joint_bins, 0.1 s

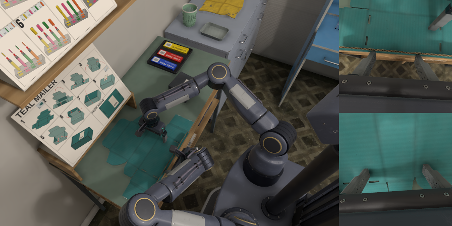R joints 13 69 55 75 -71 81 -38, 558 -67 865, 0 0 -100, 100 0 0, 110. L joints 10 58 59 130 -108 78 114, 402 29 897, 57 -1 -82, -1 -100 0, 80. Torso joints 499. Base. Camera 167 392 1928, 30 -47 -83, -87 -49 -4

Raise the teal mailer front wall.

128 128 128 128 128 128 128 255 129 129 126 123 127 125 123 185 128 128 128 128
